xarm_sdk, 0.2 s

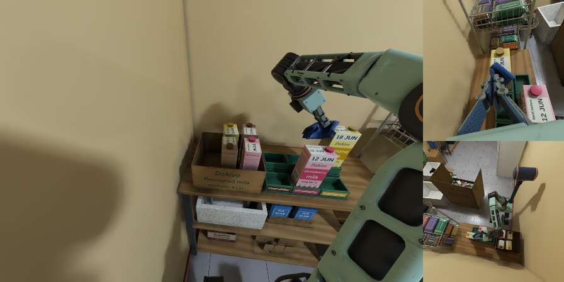R 552 -257 275, 13 -73 -68, -98 -18 -1, 3. Base. Head 4 35. Camera 8 140 552, 81 5 -58, 6 -100 0
arm.set_servo_cartesian([551.5, -256.8, 274.8, -179.5, -47.5, -80.2])
arm.set_gripper_position(17)
base.move(0.0, 0.0, 0.0)
head.move(3.6, 35.5)

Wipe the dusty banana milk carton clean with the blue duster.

arm.set_servo_cartesian([550.1, -265.9, 306.8, -179.6, -48.0, -71.1])
arm.set_gripper_position(0)
